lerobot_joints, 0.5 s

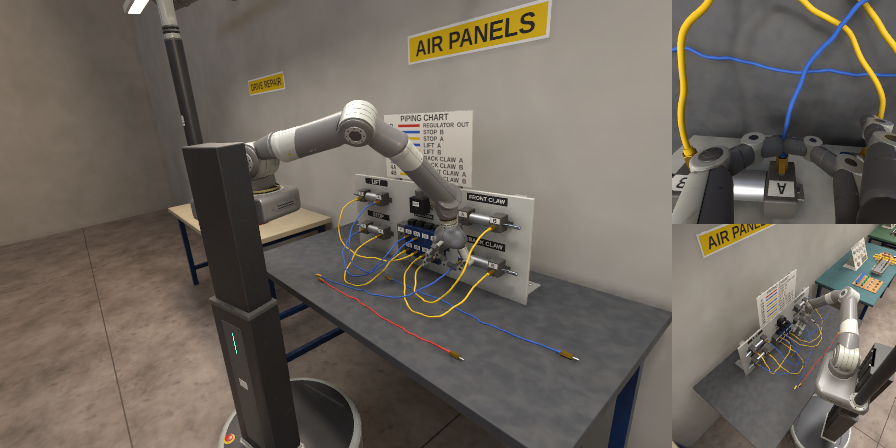R joints 81 71 36 83 -61 40 -114, 444 -521 104, 17 -4 -99, 20 98 0, 0, tips 0 -11 157, 30 105 171, 0 7 159, -30 103 173. Torso joints 984. Base. Camera -699 -996 701, 71 63 -31, 64 -76 -10
{"j1.pos": 80.7, "j2.pos": 71.5, "j3.pos": 36.3, "j4.pos": 82.9, "j5.pos": -61.0, "j6.pos": 39.9, "j7.pos": -114.0, "grip.pos": 0, "thumb_x.pos": 0.0, "thumb_y.pos": -11.1, "thumb_z.pos": 157.3, "index_x.pos": 30.3, "index_y.pos": 105.0, "index_z.pos": 171.4, "middle_x.pos": 0.0, "middle_y.pos": 7.0, "middle_z.pos": 159.2, "ring_x.pos": -30.3, "ring_y.pos": 103.0, "ring_z.pos": 173.4, "t1.pos": 984.3, "forward.pos": 0.0, "left.pos": 0.0, "turn_left.pos": 0.0}

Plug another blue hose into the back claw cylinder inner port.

{"j1.pos": 79.2, "j2.pos": 72.0, "j3.pos": 36.7, "j4.pos": 80.9, "j5.pos": -60.6, "j6.pos": 41.1, "j7.pos": -114.5, "grip.pos": 0, "thumb_x.pos": 0.0, "thumb_y.pos": 4.3, "thumb_z.pos": 146.6, "index_x.pos": 30.3, "index_y.pos": 95.4, "index_z.pos": 175.8, "middle_x.pos": 0.0, "middle_y.pos": -18.2, "middle_z.pos": 140.5, "ring_x.pos": -30.3, "ring_y.pos": 108.3, "ring_z.pos": 169.7, "t1.pos": 984.3, "forward.pos": 0.0, "left.pos": 0.0, "turn_left.pos": 0.0}
